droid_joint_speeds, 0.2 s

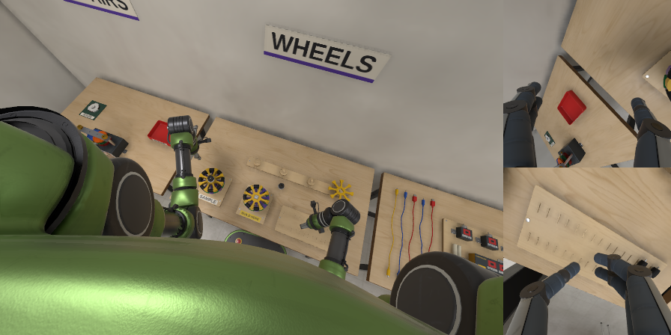R joints 11 -20 98 30 -103 50, 284 -210 97, 2 -2 -100, 48 -88 3, 20, tips 0 -19 145, 12 18 147, -12 18 147. L joints 24 0 100 0 -106 0, 488 404 217, 51 23 -83, -75 -34 -56, 126, tips 0 75 145, 12 -74 147, -12 -74 147. Torso joints 832. Base. Camera 88 16 1034, 39 11 -91, 27 -96 0

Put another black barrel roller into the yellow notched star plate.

[1.34, 0.00, -0.19, -0.09, -0.01, -0.30, 0.84, 0.000, 0.000, 0.000, 0.000, 0.000, 0.000, 0.000, 0.000, 0.000, 0.00, 0.00, 0.00, 0.00, 0.00, 0.00, 0.00, 0.000, 0.000, 0.000, 0.000, 0.000, 0.000, 0.000, 0.000, 0.000, 0.000, 0.000, 0.000, 0.00]
